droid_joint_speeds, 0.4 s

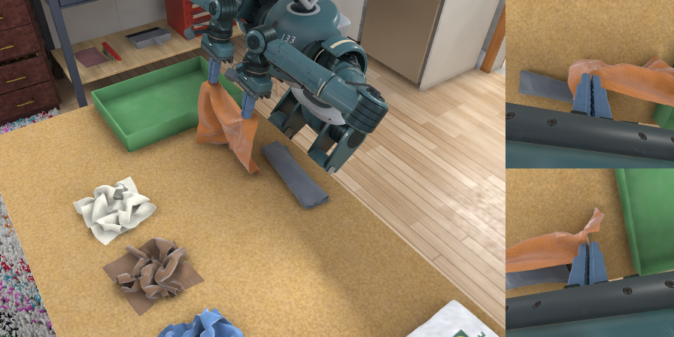R joints 118 10 -85 102 -72 95 93, 361 31 242, 20 -1 -98, 0 -100 1, 3. L joints 119 60 -86 125 -71 101 67, 359 224 238, 20 0 -98, 0 -100 0, 2. Torso joints 274. Base. Camera 868 1104 999, -37 -62 -69, -86 51 1

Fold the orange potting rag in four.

[-0.15, 0.00, -0.14, -0.19, -0.19, -0.09, -0.22, 0.96, -0.14, -0.09, -0.18, -0.21, -0.25, -0.17, -0.17, 0.97, 0.002, 0.000, 0.000, 0.000]
